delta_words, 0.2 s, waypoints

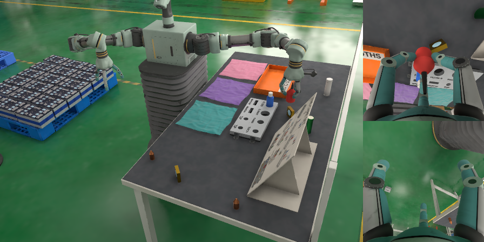R -481 824 1590, 0 100 0, 89 0 -45, 142, tips 0 -82 147, 71 41 147, -71 41 147. L 477 873 1397, -1 100 0, 23 0 -97, 38, tips 0 27 146, 23 -13 146, -24 -13 146. Base. Camera 990, -5 58 81, 100 9 0

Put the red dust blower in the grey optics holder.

R right 0 tipaway 0 L left 25 near 21 cw 11 close 15t500491497i489506495m512507495 B500500500
